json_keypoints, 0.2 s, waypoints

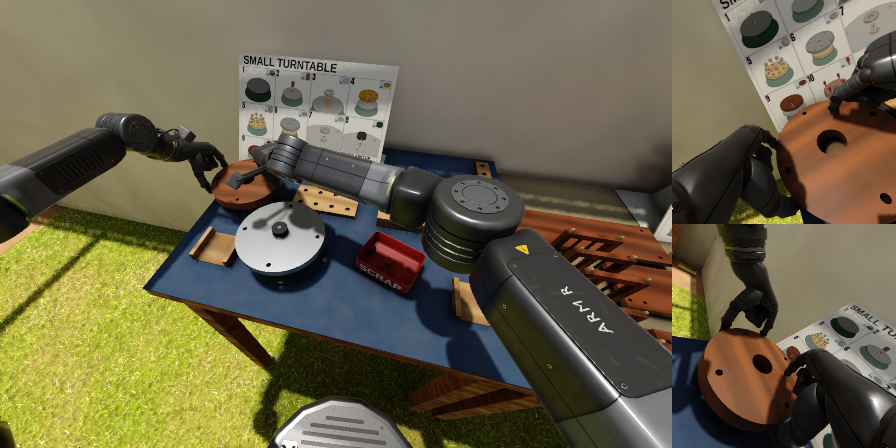R 646 243 51, 27 19 -94, 74 59 33, 47, tips 7 5 123, 15 89 124, 6 44 74, -10 40 66, -22 39 60. L 650 384 40, -1 -20 -98, -100 7 0, 47, tips 9 -7 124, 11 -93 124, 6 -44 65, -10 -42 57, -22 -41 53. Base. Head 6 40. Camera 158 12 464, 65 7 -76, 10 -100 -1
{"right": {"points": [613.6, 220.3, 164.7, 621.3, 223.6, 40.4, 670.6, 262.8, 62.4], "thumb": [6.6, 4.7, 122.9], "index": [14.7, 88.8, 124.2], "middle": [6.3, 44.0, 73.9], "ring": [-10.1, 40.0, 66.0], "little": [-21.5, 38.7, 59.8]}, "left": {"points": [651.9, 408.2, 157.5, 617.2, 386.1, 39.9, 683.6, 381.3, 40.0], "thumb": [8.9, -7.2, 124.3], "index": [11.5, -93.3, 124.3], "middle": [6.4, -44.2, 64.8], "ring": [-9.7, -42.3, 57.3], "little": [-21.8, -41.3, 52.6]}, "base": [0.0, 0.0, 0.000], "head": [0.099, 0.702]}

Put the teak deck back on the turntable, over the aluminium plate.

{"right": {"points": [611.1, 225.8, 167.2, 625.0, 236.1, 45.8, 662.6, 265.7, 63.3], "thumb": [18.6, 18.7, 120.9], "middle": [6.3, 44.0, 74.0], "ring": [-10.1, 40.0, 65.7], "little": [-21.2, 38.8, 59.9]}, "left": {"points": [651.5, 397.6, 157.7, 623.0, 374.5, 40.5, 674.8, 369.2, 40.5], "thumb": [15.6, -11.1, 125.0], "index": [15.6, -81.3, 125.6], "middle": [6.4, -44.2, 64.7], "ring": [-9.8, -42.4, 57.0], "little": [-21.4, -40.9, 53.0]}, "base": [0.0, 0.1, 0.000]}
